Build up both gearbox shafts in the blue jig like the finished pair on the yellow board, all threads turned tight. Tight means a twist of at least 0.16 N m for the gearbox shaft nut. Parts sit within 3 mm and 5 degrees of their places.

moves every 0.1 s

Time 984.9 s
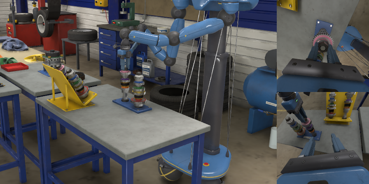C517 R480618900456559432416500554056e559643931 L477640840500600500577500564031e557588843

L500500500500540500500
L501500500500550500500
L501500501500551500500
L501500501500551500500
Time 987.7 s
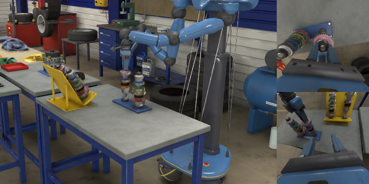C517 R480619900456559432416500554056e559643931 L477640840500600500475500597031e557588843

L500500500500506500500
hold
hold
L500500500500500500511
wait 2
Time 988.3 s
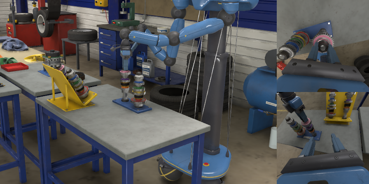C517 R480619900456559432416500554056e559643931 L477640840500600500477500597031e557588843

hold
hold
hold
L501500500500496500500
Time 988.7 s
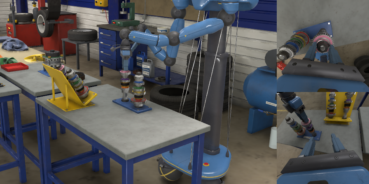C517 R479619900456559432416500554056e559643931 L477640840500600500477500597042e557588843

L501500500500478500500
L500499500500459500500
L500499500500451500500
L500500500500450500500
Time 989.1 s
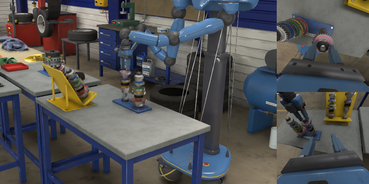C517 R480619900456559432416500554056e559643931 L477640840500600500432500574042e557588843

L500500500500449500500
L500499500500449500500
L500499500500449500500
L501500500500449500500
